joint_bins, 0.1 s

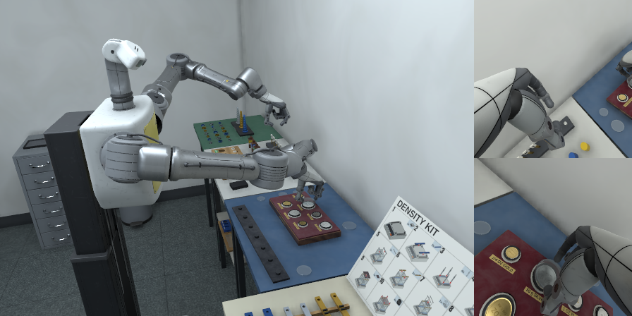R joints 79 9 -79 58 -127 60 -120, 663 166 56, -8 -3 -100, 97 24 -8, 29, tips 15 20 123, 17 81 124, 7 48 68, -11 46 60. L joints 63 98 -68 129 64 -53 59, 580 411 292, 0 0 -100, -100 2 0, 14, tips 16 -29 123, 18 -72 124, 7 -47 80, -11 -44 71. Torso joints 776. Base. Camera 335 -1167 851, 4 91 -40, 100 -7 -6

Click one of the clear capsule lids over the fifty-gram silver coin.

128 128 128 128 128 128 128 32 128 128 128 128 128 128 128 128 128 128 128 128 128 128 128 128 128 128 128 36 128 128 128 128 128 128 128 128 128 128 128 128 128 128 128 128
